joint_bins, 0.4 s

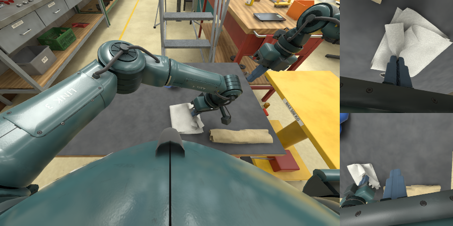R joints 109 61 -112 91 -69 73 24, 501 -317 974, 9 27 -96, 3 -96 -27, 0. L joints 88 -21 -113 63 -95 87 -76, 427 -110 840, 20 32 -92, -33 91 25, 3. Torso joints 380. Base. Head 0 54. Camera 102 0 1297, 58 0 -81, 0 -100 0

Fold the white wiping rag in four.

126 128 127 128 127 126 128 0 113 121 130 111 115 133 101 5 132 128 128 128 128 128
